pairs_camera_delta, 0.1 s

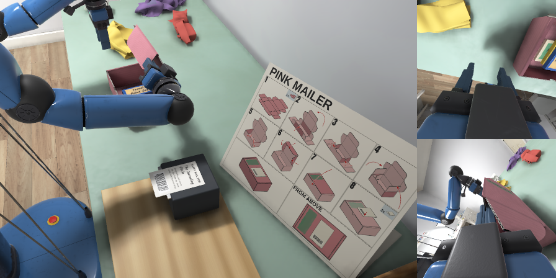R -167 -208 1003, -42 -62 66, 67 27 69, 2. L -361 -337 1236, 0 73 68, 42 62 -67, 55. Base. Camera 713, 0 -73 -68

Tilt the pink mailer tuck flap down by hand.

R: position x=+0 y=+0 z=-1 rotation rx=-1.8 ry=-2.0 rz=+2.2 grip=-2 | L: position x=+2 y=-1 z=+0 rotation rx=-0.2 ry=+0.9 rz=+0.5 | base forward=+0 left=+0 turn_left=+0.0
